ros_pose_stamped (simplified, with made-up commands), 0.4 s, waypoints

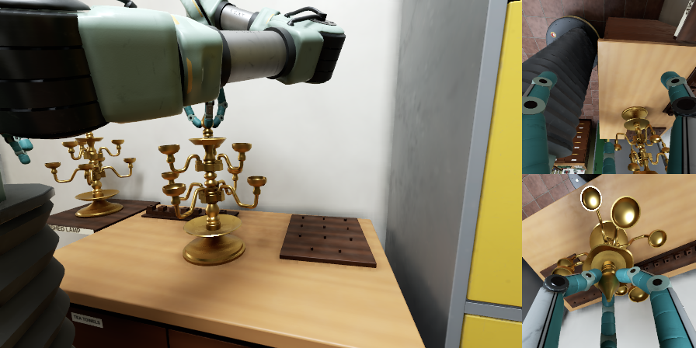R 390 -360 1219, 0 1 -100, 99 11 0, 23, tips 0 -19 146, 16 9 146, -18 9 146. L 429 72 1153, -14 -28 -95, 99 4 -15, 142, tips 0 82 147, 71 -41 147, -71 -41 147. Base. Camera -209 -340 1198, 96 -23 -18, -24 -97 -2
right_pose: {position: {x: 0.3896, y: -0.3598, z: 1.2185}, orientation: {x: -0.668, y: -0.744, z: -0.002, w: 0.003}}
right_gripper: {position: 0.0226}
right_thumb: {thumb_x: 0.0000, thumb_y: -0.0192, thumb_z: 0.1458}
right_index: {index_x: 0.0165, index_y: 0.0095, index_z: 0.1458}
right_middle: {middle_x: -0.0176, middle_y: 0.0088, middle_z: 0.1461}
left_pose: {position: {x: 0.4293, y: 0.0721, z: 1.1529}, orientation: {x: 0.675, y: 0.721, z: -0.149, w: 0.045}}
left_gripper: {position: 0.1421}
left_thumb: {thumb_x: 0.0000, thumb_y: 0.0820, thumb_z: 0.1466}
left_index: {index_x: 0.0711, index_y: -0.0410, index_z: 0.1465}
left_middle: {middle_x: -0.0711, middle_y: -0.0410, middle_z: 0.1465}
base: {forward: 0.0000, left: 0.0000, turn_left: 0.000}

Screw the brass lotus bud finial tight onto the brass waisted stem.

right_pose: {position: {x: 0.3896, y: -0.3592, z: 1.2195}, orientation: {x: -0.574, y: -0.819, z: -0.001, w: 0.004}}
right_gripper: {position: 0.0313}
right_thumb: {thumb_x: 0.0000, thumb_y: -0.0241, thumb_z: 0.1462}
right_index: {index_x: 0.0211, index_y: 0.0120, index_z: 0.1462}
right_middle: {middle_x: -0.0217, middle_y: 0.0113, middle_z: 0.1465}
left_pose: {position: {x: 0.4293, y: 0.0727, z: 1.1529}, orientation: {x: 0.675, y: 0.721, z: -0.150, w: 0.045}}
